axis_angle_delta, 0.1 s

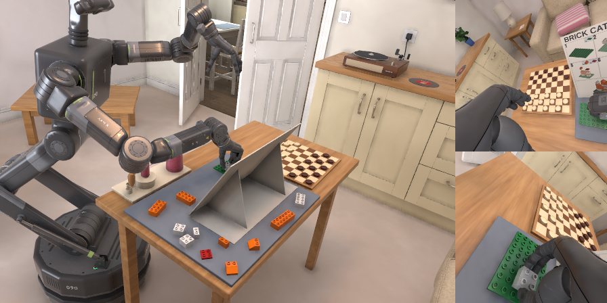R 611 -31 43, 0 0 -100, 68 74 0, 26, tips 16 25 124, 23 65 126, 6 66 125, -10 43 56, -22 42 51. L 558 102 384, 0 0 -100, -100 0 0, 96, tips 15 12 123, 21 -106 124, 4 -106 125, -13 -107 122, -28 -104 102. Base. Camera 602 -1256 785, 0 87 -49, 100 4 8

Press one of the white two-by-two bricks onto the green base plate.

right position: 0.0 0.0 0.0; rotation: -0.63 0.07 0.77 0.1; gripper: 1.1; thumb: 0.3 2.9 -1.0; index: -0.2 -1.7 -0.6; middle: 0.0 -1.2 -0.5; ring: 0.0 0.0 -0.1; little: 0.0 0.0 0.0
left position: 0.0 0.0 0.0
base: 0.0 0.0 0.0
